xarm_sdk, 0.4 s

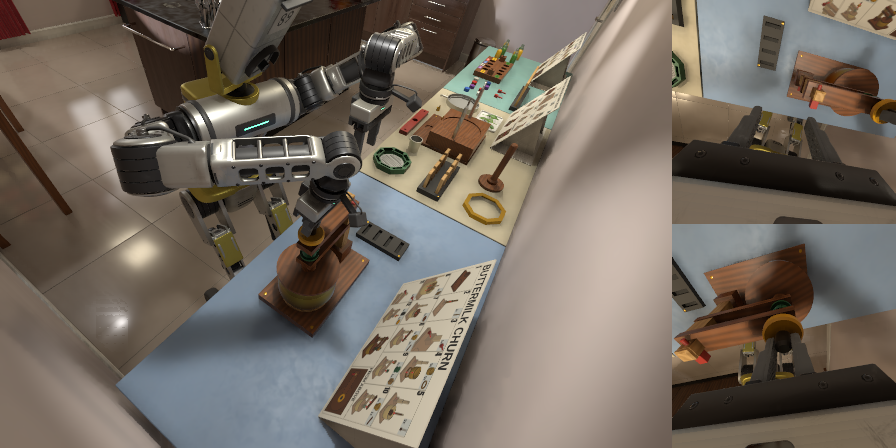R 428 -82 1065, -20 -5 -98, 22 -98 0, 21. L 361 134 1142, 1 0 -100, 23 -97 0, 60. Base. Camera 749 -394 1581, -42 52 -74, 68 72 12
right.set_servo_cartesian([428.2, -81.6, 1065.1, 179.8, 11.9, 12.5])
right.set_gripper_position(162)
left.set_servo_cartesian([360.9, 134.0, 1141.5, -179.9, -0.6, 13.2])
left.set_gripper_position(466)
base.move(0.0, 0.0, 0.0)

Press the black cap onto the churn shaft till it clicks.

right.set_servo_cartesian([428.5, -82.0, 1055.0, 179.8, 11.8, 12.5])
right.set_gripper_position(0)
left.set_servo_cartesian([361.3, 133.9, 1141.3, -179.8, -0.5, 13.2])
base.move(-0.1, 0.0, 0.0)
